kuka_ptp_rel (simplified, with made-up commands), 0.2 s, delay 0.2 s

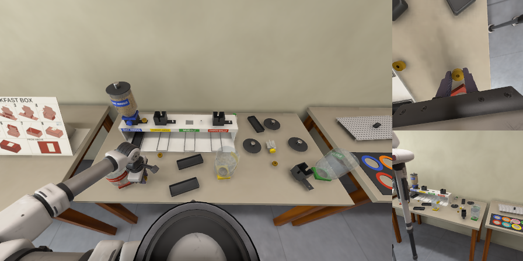R joints -97 92 115 121 102 67 64, 543 250 51, 1 0 -100, -100 0 -1, 26. Torso joints 663. Base. Head 1 49. Camera 248 1 732, 66 1 -75, 1 -100 0

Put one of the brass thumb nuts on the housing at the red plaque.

PTP_REL {A1 -0.65, A2 1.84, A3 -2.36, A4 1.04, A5 -2.64, A6 1.08, A7 0.36}
GRIP(16.2)
